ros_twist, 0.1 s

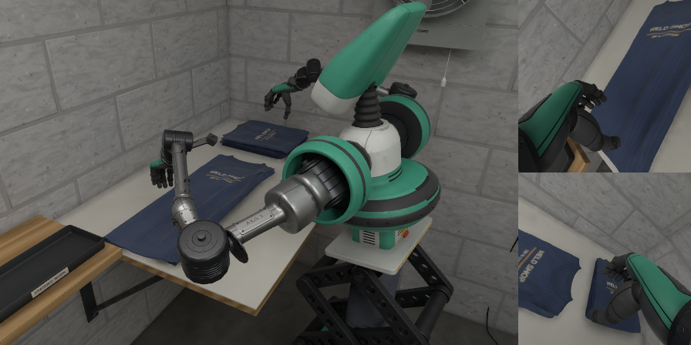R 532 -277 1047, 17 0 -98, 98 0 17, 69, tips 15 5 124, 21 89 125, 4 89 125, -13 89 122, -27 88 109. L 499 267 969, 0 0 -100, -94 35 0, 69, tips 15 -5 125, 21 -89 125, 4 -89 125, -13 -89 121, -27 -91 109. Base. Camera -310 920 1563, 54 -70 -47, -79 -61 1

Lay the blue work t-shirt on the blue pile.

right_twist: {linear: {x: 0.000, y: 0.000, z: 0.000}, angular: {x: 0.00, y: 0.00, z: 0.00}}
right_gripper: {position: 0.069}
right_thumb: {thumb_x: 0.000, thumb_y: 0.000, thumb_z: 0.000}
right_index: {index_x: 0.000, index_y: 0.000, index_z: 0.000}
right_middle: {middle_x: 0.000, middle_y: 0.000, middle_z: 0.000}
right_ring: {ring_x: 0.000, ring_y: 0.000, ring_z: 0.000}
right_little: {little_x: 0.000, little_y: 0.000, little_z: 0.000}
left_twist: {linear: {x: 0.000, y: 0.000, z: 0.000}, angular: {x: 0.00, y: 0.00, z: 0.00}}
left_gripper: {position: 0.069}
left_thumb: {thumb_x: 0.000, thumb_y: 0.000, thumb_z: 0.000}
left_index: {index_x: 0.000, index_y: 0.000, index_z: 0.000}
left_middle: {middle_x: 0.000, middle_y: 0.000, middle_z: 0.000}
left_ring: {ring_x: 0.000, ring_y: 0.000, ring_z: 0.000}
left_little: {little_x: 0.000, little_y: 0.000, little_z: 0.000}
cmd_vel: {linear: {x: -0.010, y: 0.070}, angular: {z: -0.53}}
